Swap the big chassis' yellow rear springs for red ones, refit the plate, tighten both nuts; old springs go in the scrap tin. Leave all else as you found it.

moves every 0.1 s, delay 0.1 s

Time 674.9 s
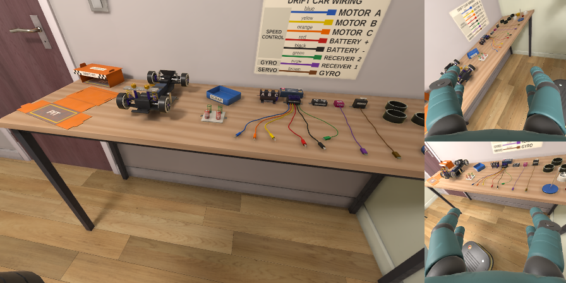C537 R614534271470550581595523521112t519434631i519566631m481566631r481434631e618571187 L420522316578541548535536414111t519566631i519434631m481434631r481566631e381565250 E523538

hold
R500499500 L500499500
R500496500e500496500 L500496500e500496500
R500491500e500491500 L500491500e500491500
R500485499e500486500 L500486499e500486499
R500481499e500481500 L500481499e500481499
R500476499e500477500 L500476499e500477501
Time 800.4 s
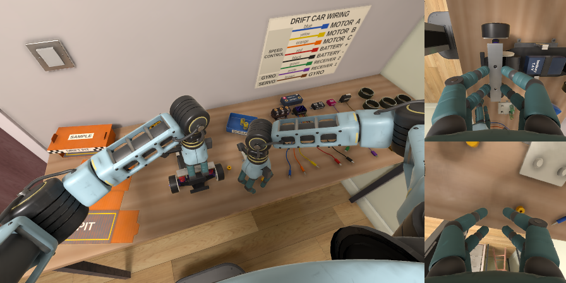C552 R537651323509599485586500551024t519480631i519520631m481520631r481480631e596564306 L489629327500600500474500597017t519517631i519483631m481484631r481517631e430584279 E483553

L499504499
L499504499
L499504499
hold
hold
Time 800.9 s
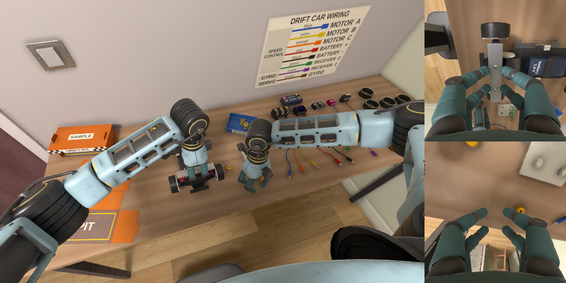C552 R537651323509599485586500551024t519480631i519520631m481520631r481480631e596564306 L489631327500600500474500597017t519517631i519483631m481484631r481517631e430584279 E483553

hold
R499494499500501500500 Lt500497499i500504498m500506498r500495499
R498489501500504500500 Lt500499500i500501500m500501500r500499500
R494486506500515500500 Lt500502500i500499500m500498500r500502500
R489488513500529500500 L499499498t500504500i500497500m500497500r500504500
R484492519500541500500 L499495498t500507500i500493500m500492500r500506500
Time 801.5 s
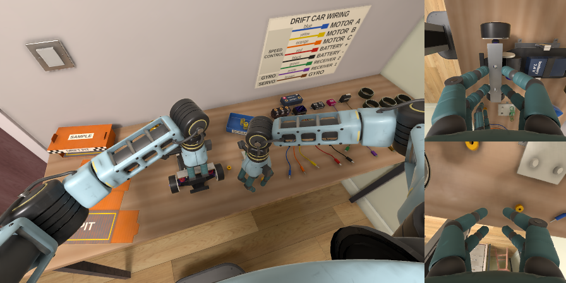C552 R536649324508599485589500546024t519480631i519520631m481520631r481480631e597563306 L489631327500600500474500597020t519518631i519482631m481483632r481519631e430584279 E483553

R481496523500548500500 L499489499t500507500i500492500m500491500r500509500
R478498525500551500500 L498481499501501500500i500494500r500505500
R477498526500552500500 L494476497502501500500
R474498527501552500500 L482477494505503499500i500499500m500499500e476490499
R472500527501551500500 L469481490508504498500e459491492
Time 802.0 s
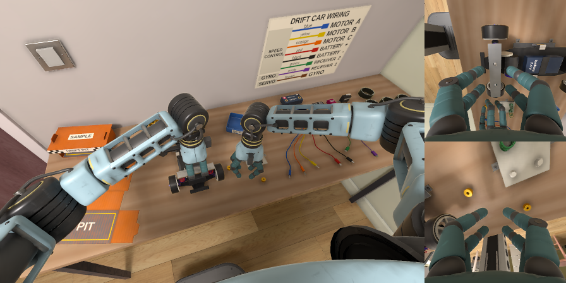C552 R528647334496598483598500480024t519480631i519520631m481520631r481480631e593565308 L488626326500600501475499597035t519526631i519474631m481474632r481526631e429583279 E483553

R471504523501546500500 L454484487511506498500
R472507517501538500500e480506509 L445485484514508497500
R480510507501525500500 L439485482516509497500
R488511499 L437485481516509497500
R495508496 L437485481516509497500
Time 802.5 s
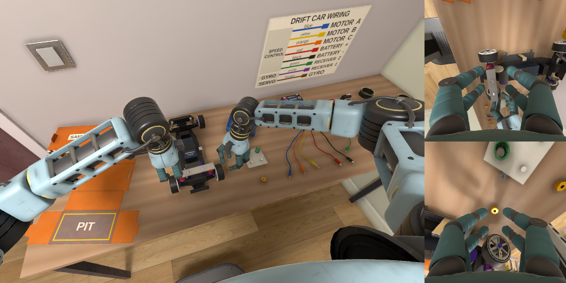C552 R517649344487598488568500426024t519480631i519520631m481520631r481480631e586568312 L471619322505598518484483597036t519526631i519474631m481474632r481526631e406580270 E483553

L439485482516509497500e446491435
L444487484515508498500e455489435
R500500499 L452489486513507498500
L464492490509505499500
L476494493506504499500
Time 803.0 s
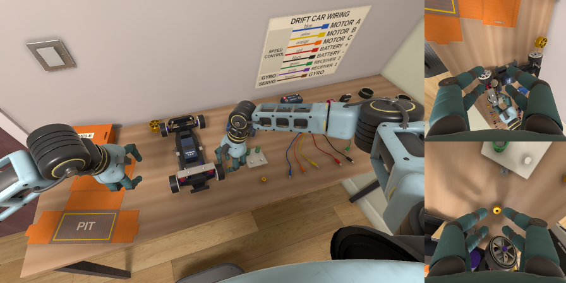C552 R516651343487599489565500424024t519480631i519520631m481520631r481480631e585569312 L446612317513591539494462592036t519526631i519474631m481474632r481526631e383576245 E483553

hold
L496498498
hold
hold
L500500499
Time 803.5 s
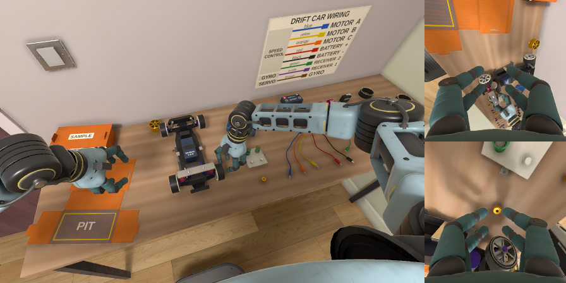C552 R516651343487599489565500424024t519480631i519520631m481520631r481480631e585569312 L440611315515589543497457590036t519526631i519474631m481474632r481526631e379572237 E483553

hold
hold
R501500499 L501500499
R502500499 L502501499
hold
L501500499
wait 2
R498502496
R496505493
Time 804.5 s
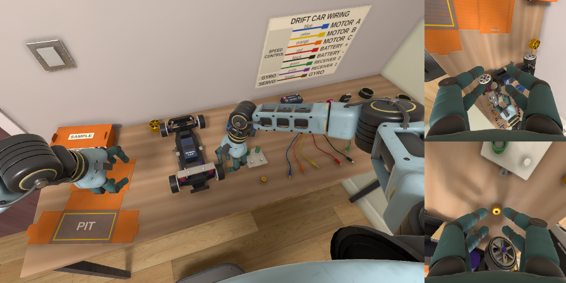C552 R517651343487599489565500424024t519480631i519520631m481520631r481480631e585569312 L440611315515589543497457590036t519526631i519474631m481474632r481526631e379573237 E483553

R494509491
R495512492t500504500i500495500m500495500r500505500
R497513494
R499512497t500504500i500495500m500495500r500505500
Rt500504500i500495500m500495500r500505500
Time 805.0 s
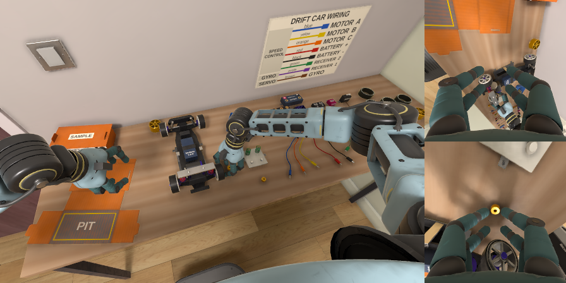C552 R515656341487599489565500424017t519483631i519516631m481516631r481484631e584571312 L440611315515589543497457590036t519526631i519474631m481474632r481526631e379573237 E483553

Rt500504500i500495500m500495500r500505500
Rt500499500i500499500m500495500r500505500
Rm500495500r500505500
Rm500495500r500505500
Rm500495500r500505500
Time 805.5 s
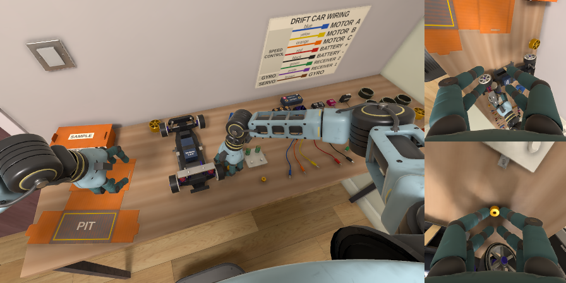C552 R515657341487599489565500424014t519484631i519514631m481509631r481491631e583572313 L440611315515589543497457590036t519526631i519474631m481474632r481526631e379573237 E483553

Rt500501500i500496499m500498499r500502499
Rt500506498i500490496m500492496r500507496
Rt500510497i500484494m500487493r500513493
Rt500511496i500484493m500485492r500515492
R501495499t500507498i500489496m500491496r500509496
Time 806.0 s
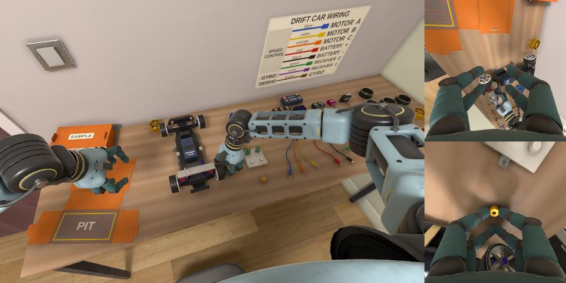C552 R515657341487599489565500424011t519485630i519512631m481506630r481494630e583572312 L440611315515589543497457590036t519526631i519474631m481474632r481526631e379573237 E483553

R501489500t500504499i500493498m500495498r500505498
R504480504
R508472508
R514463514
R517455519i500492497m500494497r500506497
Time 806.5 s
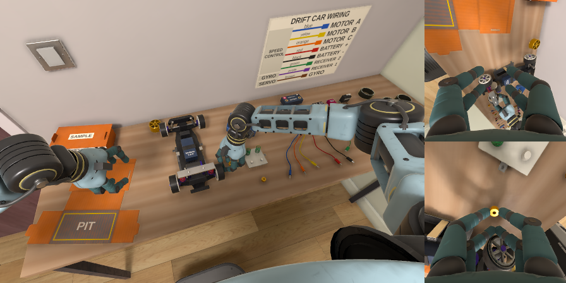C552 R516650342487599490565501424011t519485631i519512631m481506630r481494630e585569312 L440611315515589543497457590036t519526631i519474631m481474632r481526631e379573237 E483553

R520450522t500506498i500490496m500492496r500508496
R520447523499499500500t500507497i500489495m500490495r500509495
R520447522499494500500t500508497i500487495m500489495r500511495
R517449519500492500500t500509497i500486494m500488494r500512494
R504461507500501500500t500510496i500484493m500486493r500514493
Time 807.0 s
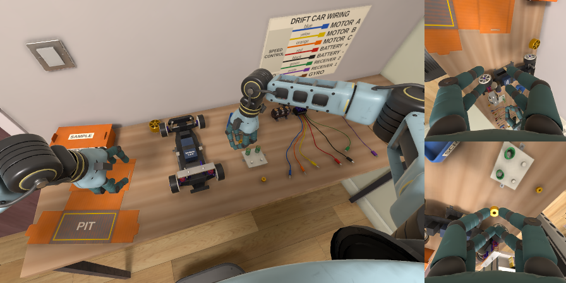C552 R524629352487598489568501426011t519485630i519512631m481506630r481494630e591561311 L440611315515589543497457590036t519526631i519474631m481474632r481526631e379573237 E483553

R489475495500517500500e498489503
R477489486499534500500
R473496484500545500500t500508497i500486494m500488494r500512494
R474500485500551500500t500509497i500484493m500486493r500513494 L500500499
R475501486500553500500
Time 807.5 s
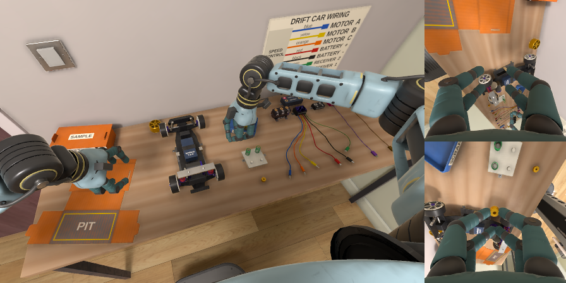C552 R519621350484599494537501407010t519486630i519512631m481506630r481494630e592557311 L440612315515589543497457590036t519526631i519474631m481474632r481526631e379573237 E483553

R477501487499554500500r500513493
R478502487499554501500
R479502487500555501500
R480502486500555501500
R482501486500555500500e484502508
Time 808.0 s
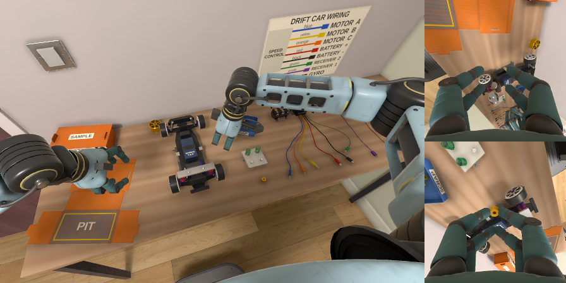C552 R509622345484598507459500409010t519486630i519512631m481505630r481494630e589558313 L440612315515589543497457590036t519526631i519474631m481474632r481526631e379573237 E483553

R483501485500554500500
R484501485500554500500
R485502484500553500500
R487501486500545501500
R489501488500534501500e482515503
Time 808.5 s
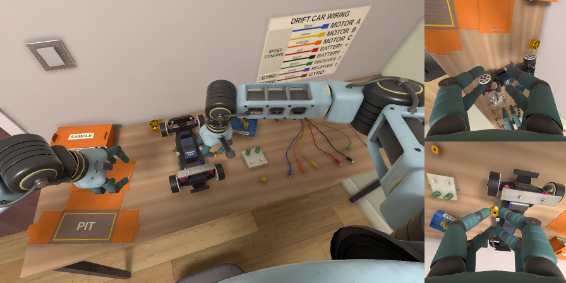C552 R502622340494598516406500465010t519486630i519512631m481505630r481494630e581560316 L440611315515589543497457590036t519526631i519474631m481474632r481526631e379573237 E483553

R490500489500526501500e483547492
R492500490500524500500e477580477
R493501490500527500500e462604457
R496503491500530500500e455595448
R500504492500524500500e464563459
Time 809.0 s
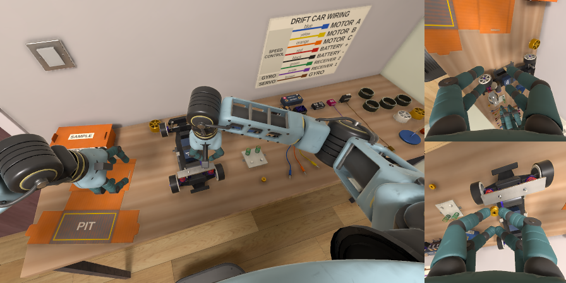C552 R497622336500598518400499504010t519486630i519512631m481505630r481494630e571582312 L440611315515589543497457590036t519526631i519474631m481474632r481526631e379573237 E483553

Re481529477
hold
Rt500508497i500487494m500489494r500511494
Rt500504498i500492496m500493497r500506497
Rt500503499i500493497m500495498r500505498
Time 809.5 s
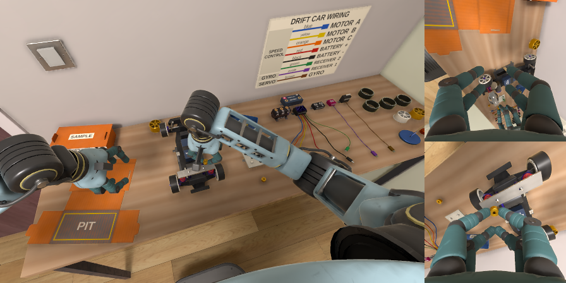C552 R497623334503598517402499521010t519486630i519512631m481505630r481494630e562598301 L440612316515589543497457590036t519526631i519474631m481474632r481526631e379573237 E483553

R500500499500497500500
R499500499500491500500t500504499
R498500499500480500500
R496499499500466500500e514484513
R495500498500455500500e518480515
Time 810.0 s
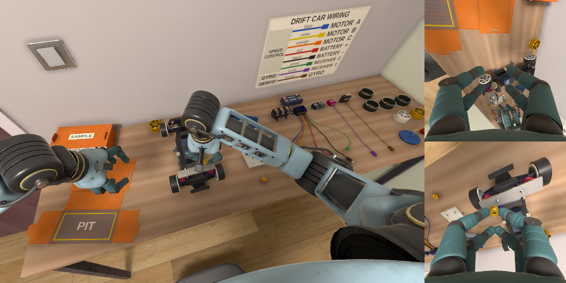C552 R496623334501598518400500507011t519485631i519512631m481506630r481493630e563598302 L440612315515589543497457590036t519526631i519474631m481474632r481526631e379573237 E483553

R494500498500446500500t500506498i500492497m500493497r500507497
R494500496499442500500t500507498i500490496m500491496r500509496
R493499495499440500500t500508497i500489495m500490495r500511495
R494499493500440500500t500509497i500487495m500488494r500512494
R495499492500440500500t500509496i500485493m500487493r500513493
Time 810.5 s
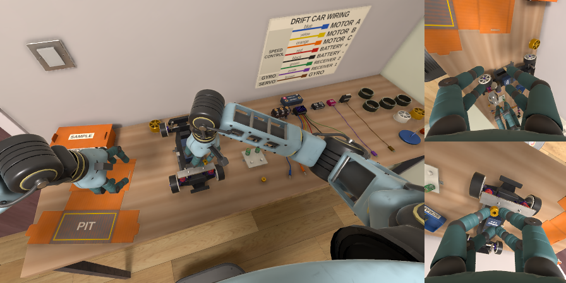C552 R493623333489599513426500433011t519485630i519512631m481506630r481494630e570590307 L440612315515589543497457590036t519526631i519474631m481474632r481526631e379573237 E483553

R497500491500440500500t500510496m500486493r500514493
R498500491500440500500i500484493
R500500491499440501500
R501500491499440501500
R502500491499440500500
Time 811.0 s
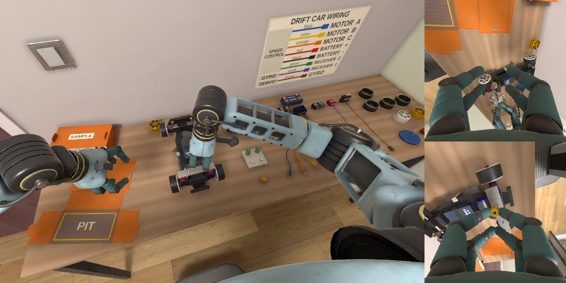C552 R491624329483599499505500400010t519486630i519512631m481505630r481494630e573585309 L440612315515589543497457590036t519526631i519474631m481474632r481526631e379573237 E483553

R503500491500440500500
R504500492500440500500
R506500493500440501500
R507500494500440501500
R508500495500440501500
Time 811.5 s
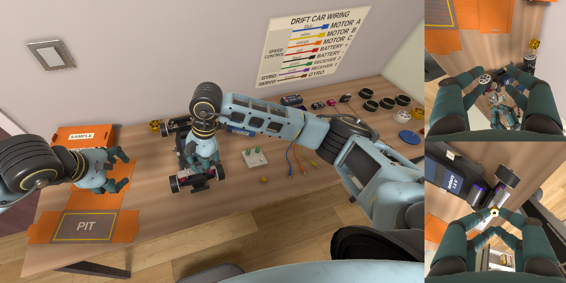C552 R493624326490599486581500441010t519486630i519512631m481505630r481494630e572581312 L440612315515589543497457590036t519526631i519474631m481474632r481526631e379573237 E483553

R508500497500440500500
R508500498500440500500
R508500499500440500500
R508500501500441500500
R508501502500440500500
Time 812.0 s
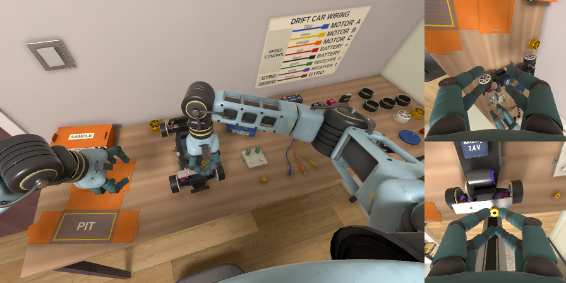C552 R496624325504598483597500525010t519486630i519512631m481505630r481494630e568577315 L440612315515589543497457590036t519526631i519474631m481474632r481526631e379573237 E483553

R507501504500440500500e493483508
R506501504500440500500
R505500506500440500500
R503500506500440500500
R502500506499440500500
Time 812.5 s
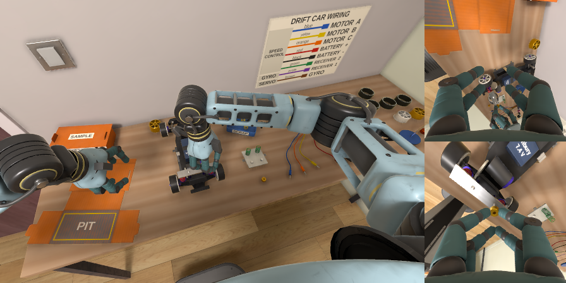C552 R499625327516598493542500591010t519486630i519512631m481505630r481494630e566571318 L440611315515589543497457590036t519526631i519474631m481474632r481526631e379573237 E483553

R501501507499440500500
R500501507500440500500
R498501507500440500500
R497501506500440500500
R496501505500442500500
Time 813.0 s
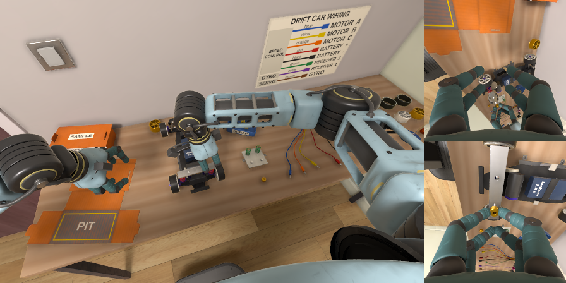C552 R499625331516598508456500590010t519486630i519512631m481505630r481494630e566566319 L440611315515589543497457590036t519526631i519474631m481474632r481526631e379573237 E483553

R495501503500445500500
R495500503500453500500
R497500501499465500500
R498500501500478500500
R499500499500489500500
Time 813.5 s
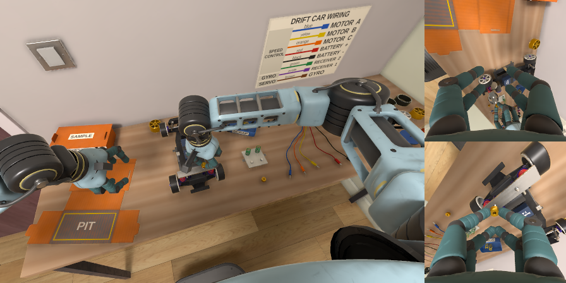C552 R496626333507598516408500540010t519486630i519512631m481505630r481494630e568563320 L440611315515589543497457590036t519526631i519474631m481474632r481526631e379573237 E483553

R500500499t500507497i500487494m500489494r500511494
Rt500504499i500492497m500494497r500506497
Rt500503499i500493498m500495498r500505498
hold
Rt500504499
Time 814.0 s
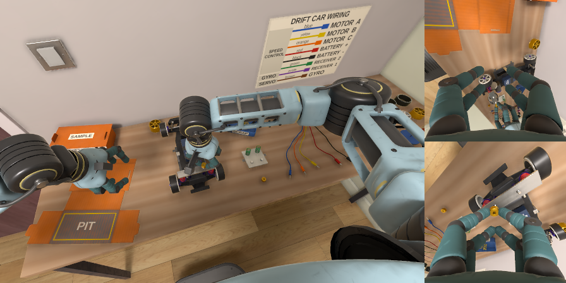C552 R496626333507598516406501534011t519485630i519512631m481506630r481494630e569563320 L440611315515589543497457590036t519526631i519474631m481474632r481526631e379573237 E483553

R500501499
R500502500
R500503499
R500503499
R500503499
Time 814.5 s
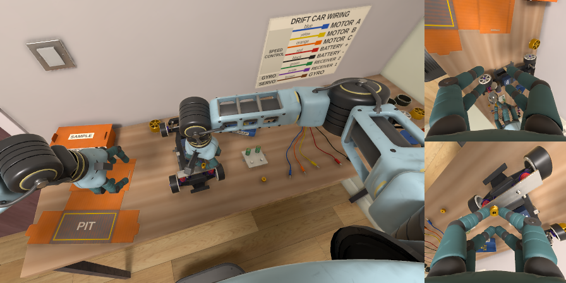C552 R496627333507598516406501534011t519485631i519512631m481506630r481494630e568563320 L440611315515589543497457590036t519526631i519474631m481474632r481526631e379573237 E483553

hold
R501501499
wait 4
R502500499
hold
hold
R504500498500516500500t500505498i500491496m500493497r500507497
R507500497500533500500t500506498i500490496m500492496r500508497
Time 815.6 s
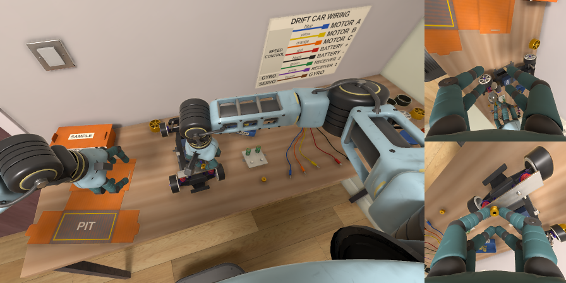C552 R496627333506598516406500535011t519485631i519513631m481506630r481494630e569563320 L440611315515589543497457590036t519526631i519474631m481474632r481526631e379573237 E483553

R508500495500553500500i500488495m500491496r500509496
R509500493500564500500t500506498i500487494m500490495r500510495
R507500491500571500500t500507498i500485494m500489495r500511495
R506500490501573500500t500507497m500488494r500512494
R503500489501574500500
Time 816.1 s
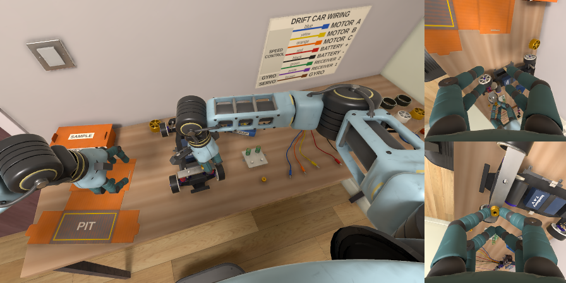C552 R499627331515599508452500588011t519486630i519513631m481506630r481494630e567566319 L440611315515589543497457590036t519526631i519474631m481474632r481526631e380573237 E483553

R502500489500574500500
R499500489500574500500i500486494r500511495e501517494
R497500490500574500500
R495500491500574499500
R493500492500574500500
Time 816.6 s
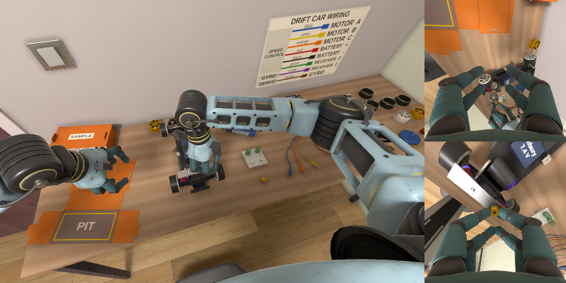C552 R498628326514599490556500583010t519486630i519513631m481506630r481494630e566573317 L440611315515589543497457590036t519526631i519474631m481474632r481526631e379573237 E483553

R492500494500574500500
R491499496500574500500
R491499499500574500500
R491500501500574500500
R491500503500574500500
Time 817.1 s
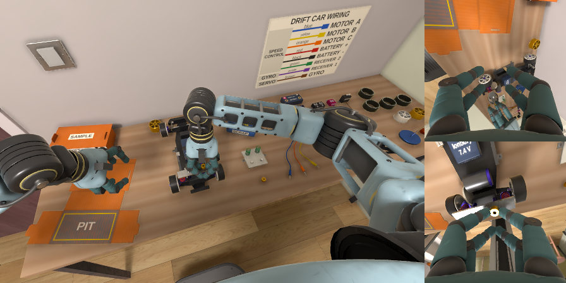C552 R494628324498598483599500488011t519486630i519512631m481506630r481494630e570578314 L440612315515589543497457590036t519526631i519474631m481474632r481526631e379573237 E483553

R492500505500574500500
R494500507500574500500
R496499508500573500500
R498499509500573500500
R500500510500574500500
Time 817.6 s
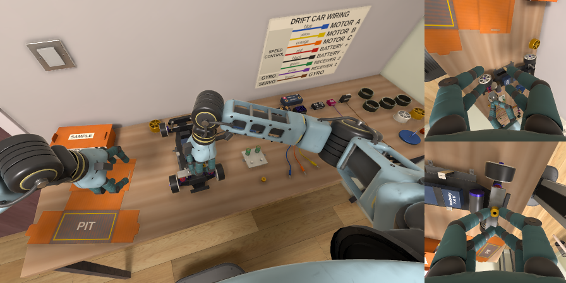C552 R491628327484599494536500407010t518486630i519512631m481506630r481494630e573582311 L440611316515589543497457590036t519526631i519474631m481474632r481526631e379573237 E483553

R502500509500574500500
R505500509500574500500
R506499508500570500500e490516492
R507499506501564500500
R507499504501551500500
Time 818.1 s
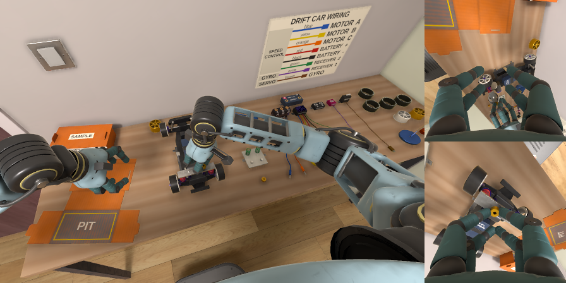C552 R492628331487599511434499425011t518486630i519513631m481506630r481494630e572587308 L440612316515589543497457590036t519526631i519474631m481474632r481526631e379573237 E483553

R506499502500536500500t500505499i500489496m500491496r500508496
R503499500500513500500t500502500i500496499m500497499r500503499
R501499499500492500500t500499500i500501500m500501500r500499500
R498498497500468500500t500497500i500503500m500503500r500497500
R496497495500452500500t500495500i500505500m500505500r500495500
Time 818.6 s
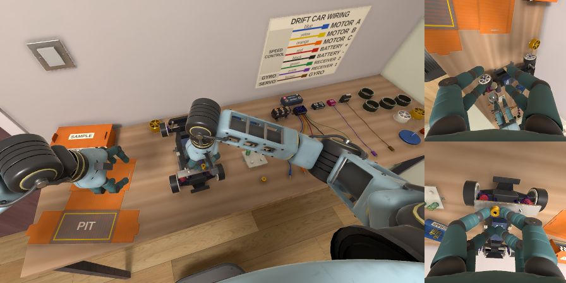C552 R493627333493598516408500460013t518485631i519514632m481507631r481493630e570591307 L440611315515589543497457590036t519526631i519474631m481474632r481526631e379573237 E483553

R495497493500439500500t500494500i500505499m500511500r500489500
R495498491500431500500t500498500
R497499490500428500500m500508500
R499499490500426500500i500501500r500496500
R502499490500426501500i500499500
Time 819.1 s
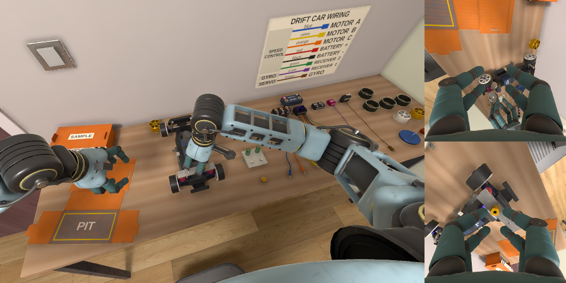C552 R491627330484599505470500405023t518480630i519520631m481518631r481483631e573585309 L440611315515589543497457590036t519526631i519474631m481474632r481526631e379573237 E483553

R503499490499426501500i500499500
R505500490499426500500
R507499491500426500500
R509499493500426501500
R510499495500426501500
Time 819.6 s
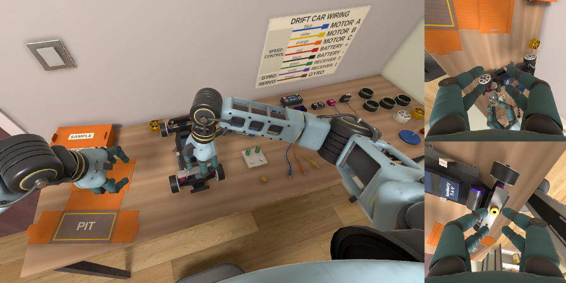C552 R492627325488599488571499430022t518481630i519519631m481520631r481481631e572580313 L440611315515589543497457590036t519526631i519474631m481474632r481526631e379573237 E483553

R510499497500426500500
R510500499500426500500
R510500501500426500500
R510500504500426500500
R509499505500426500500
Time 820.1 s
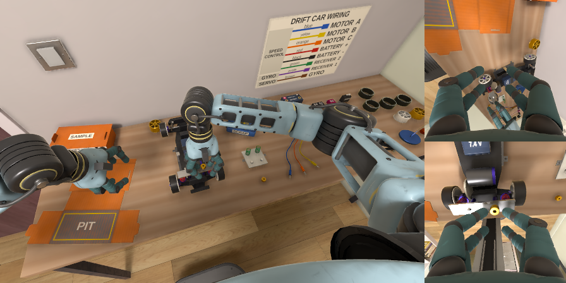C552 R496627324505599484595500530022t518481630i519519631m481520631r481481631e568575316 L440611315515589543497457590036t519526631i519474631m481474632r481526631e379573237 E483553

R507499507500426500500
R505499508500426500500
R503499509499426500500
R501499509500426500500
R499499509500426500500t500503500i500496500m500496500r500504500
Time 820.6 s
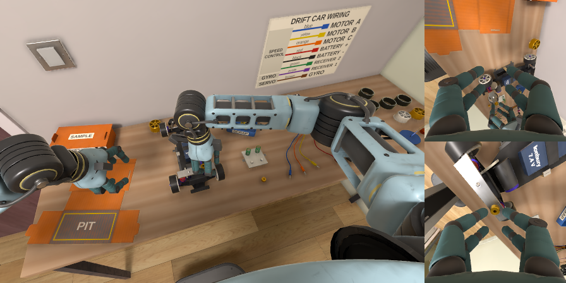C552 R499627328517598497517500599022t518481630i519519631m481520631r481481631e566569319 L440611315515589543497457590036t519526631i519474631m481474632r481526631e379573237 E483553

R498500508500426500500
R496501507500427500500t500503500i500496500m500496500
R495502505499434500500t500503500i500496500m500496500r500504500
R495502504500445500500t500503500i500501500m500496500
R497501502500464500500t500503500i500501500m500496500r500504500
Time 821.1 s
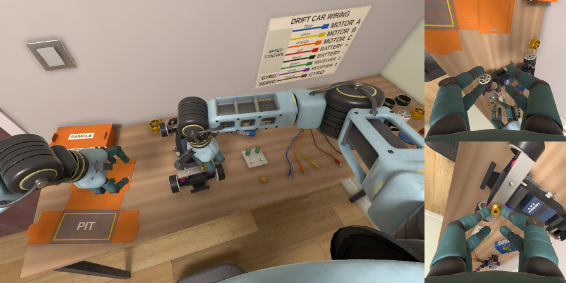C552 R498627332511598514421500562015t518484630i519516631m481515631r481485631e568564320 L440611315515589543497457590036t519526631i519474631m481474632r481526631e379573237 E483553

Rt500503501m500496501r500504501
R500500499t500499500m500496500
Rt500498500m500495500r500504500
Rm500495500r500505500
R501500499500503500500m500495500r500505500
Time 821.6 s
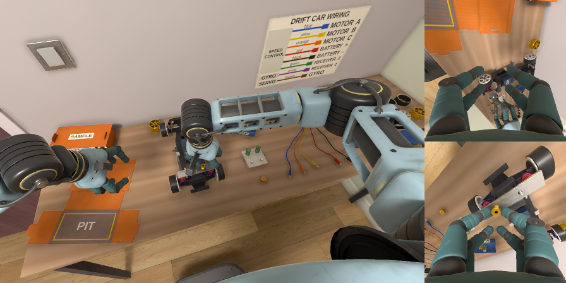C552 R496628333506598516406500534015t518486631i519517631m481509631r481490631e569563320 L440611315515589543497457590036t519526631i519474631m481474632r481526631e379573237 E483553

R502500498500516500500t500501500i500498500m500499500r500501500
R504500497500533500500t500505499i500493498m500494497r500506497
R505500495500551500500t500508497i500487495m500489494r500511494
R506499493500564500500t500509496i500486494m500487493r500513493e491514498
R506499491500571500500t500508497i500488495
